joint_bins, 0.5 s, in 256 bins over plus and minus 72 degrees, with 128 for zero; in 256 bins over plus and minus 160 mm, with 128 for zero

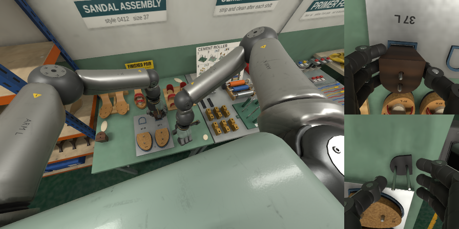R joints 94 31 -126 130 -61 -18 -6, 334 -156 64, 0 0 -100, -99 -15 0, 40, tips 0 -30 145, 23 28 146, 0 28 146, -23 28 147. L joints 90 -5 -117 73 -63 5 75, 529 -66 69, 4 -1 -100, 9 100 -1, 45, tips 0 32 145, 23 -29 146, 0 -31 147, -23 -29 146. Torso joints 835. Base. Head -19 58. Camera 121 -24 707, 50 -17 -85, -33 -94 0

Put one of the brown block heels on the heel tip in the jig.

127 128 128 128 128 128 128 55 128 136 127 128 122 128 128 122 128 128 122 128 128 128 128 128 128 128 128 99 128 138 130 128 123 129 128 121 129 128 123 129 128 128 128 128 128 128
